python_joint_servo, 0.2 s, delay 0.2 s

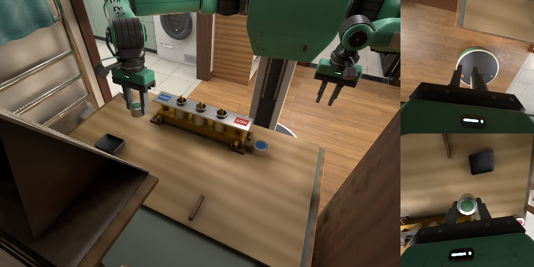R joints 88 65 -83 102 85 -90 46, 592 -405 125, 11 -2 -99, -17 -99 0, 43. L joints 99 43 -96 136 -85 86 -97, 380 140 118, 0 0 -100, -16 -99 0, 26. Torso joints 548. Camera 1075 -76 560, -69 -19 -70, -27 96 1
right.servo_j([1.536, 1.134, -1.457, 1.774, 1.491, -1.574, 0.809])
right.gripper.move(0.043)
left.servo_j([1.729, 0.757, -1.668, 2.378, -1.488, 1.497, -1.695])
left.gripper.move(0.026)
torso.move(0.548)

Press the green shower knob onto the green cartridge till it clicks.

right.servo_j([1.587, 1.138, -1.434, 2.052, 1.556, -1.644, 1.083])
right.gripper.move(0.033)
left.servo_j([1.726, 0.756, -1.671, 2.377, -1.493, 1.496, -1.694])
torso.move(0.549)
